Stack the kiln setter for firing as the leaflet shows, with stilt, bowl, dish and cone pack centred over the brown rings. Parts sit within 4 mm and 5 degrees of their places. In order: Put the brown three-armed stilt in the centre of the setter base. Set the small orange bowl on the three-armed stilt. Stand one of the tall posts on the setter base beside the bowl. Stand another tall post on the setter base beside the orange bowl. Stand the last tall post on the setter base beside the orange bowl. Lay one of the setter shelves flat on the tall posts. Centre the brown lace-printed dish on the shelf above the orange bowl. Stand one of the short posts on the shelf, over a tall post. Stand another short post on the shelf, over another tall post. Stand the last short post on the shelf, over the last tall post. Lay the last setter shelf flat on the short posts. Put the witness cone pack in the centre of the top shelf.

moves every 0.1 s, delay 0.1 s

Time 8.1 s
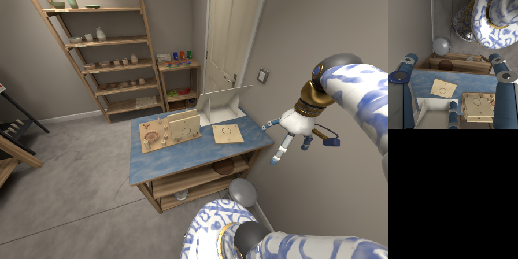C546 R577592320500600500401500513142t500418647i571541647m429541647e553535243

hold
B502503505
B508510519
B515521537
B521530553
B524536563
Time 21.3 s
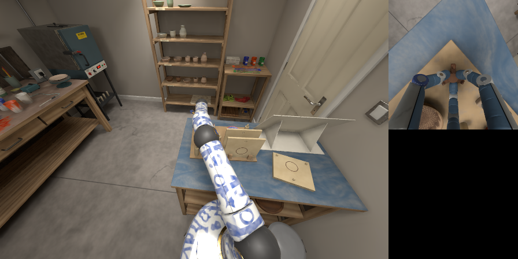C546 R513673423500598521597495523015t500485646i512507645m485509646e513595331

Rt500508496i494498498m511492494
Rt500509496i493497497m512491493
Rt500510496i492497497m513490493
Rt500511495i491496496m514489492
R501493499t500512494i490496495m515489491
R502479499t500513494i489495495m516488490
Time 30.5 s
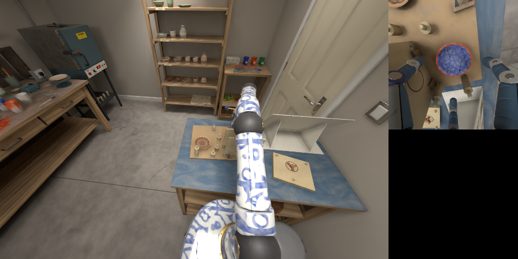C546 R573650408500600501574499567123t500430647i560535647m441534647e547580330

hold
hold
R500499500
R500501500
R499509499
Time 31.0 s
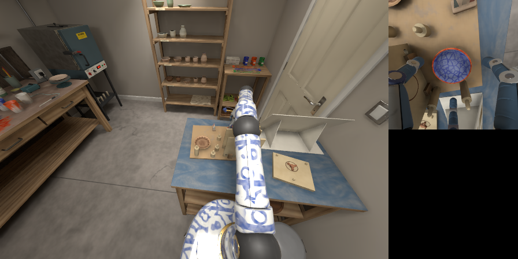C546 R572655410500600500573500568123t500430647i560535647m441534647e548585333

R499518498
R500524499
R500525499
R500521499
R500516500
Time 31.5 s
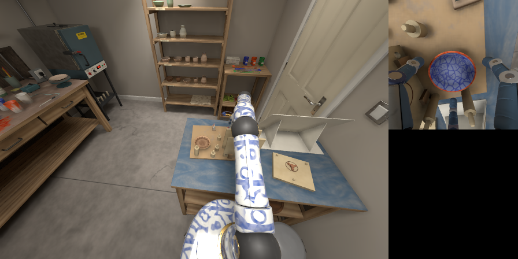C546 R572664409500600500573500568123t500430647i560535647m441534647e547587333

R500508500
R500503500
hold
Rt500504500i498499500m502499500
Rt500506500i496498500m504498500
Ri496497500m504498500
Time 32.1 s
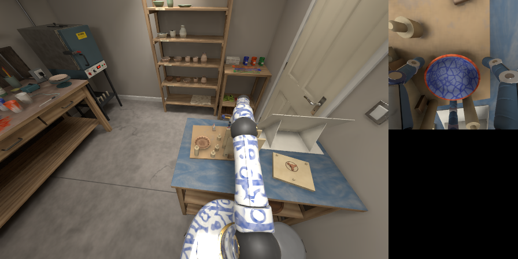C546 R572668409500600500573500568120t500433647i559534647m441534647e547588334

Ri496497500m504498500
Ri496497500m504497500
Rt500501500i496498500m504497500
Rt500502500i496498500m504497500
Rt500503500i496498500m504498500
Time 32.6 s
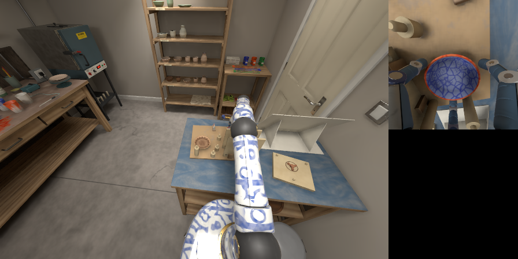C546 R572668409500600500573500568107t500437647i553531647m448530647e547588334

Rt500504500i496498500m504498500
Rt500504500i496498500m504498500
Rt500504500i496497500m504498500
Rt500503500i496497500m501500500
Rt500499500i496497500m499500500
Rt500502500i497498500m504497500
Rt500506500i492496500m510494500
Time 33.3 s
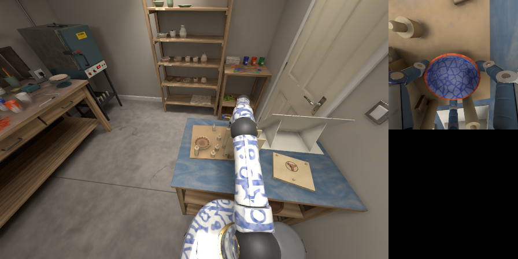C546 R572668409500600500573500568097t500441647i547527647m451528647e547588334

Rt500511500i487493499m515492499
Rt500511500m514492499
Ri487493499
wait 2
R500484499
R501467498
R503452495501499500500
